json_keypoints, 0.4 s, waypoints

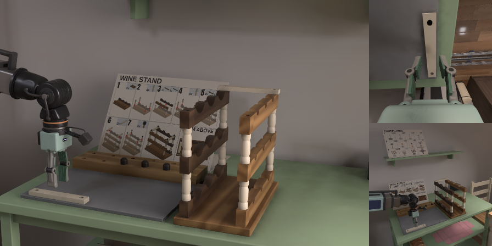R 564 25 864, 0 0 -100, -2 -100 0, 38. Camera 1332 -1122 1336, -33 92 -23, 94 34 1
{"arm": {"points": [563.5, 24.8, 983.9, 564.3, 53.8, 863.9, 562.9, -4.1, 863.9]}}

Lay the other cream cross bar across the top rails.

{"arm": {"points": [563.8, 22.8, 948.0, 564.5, 51.6, 828.0, 563.1, -6.4, 828.0]}}
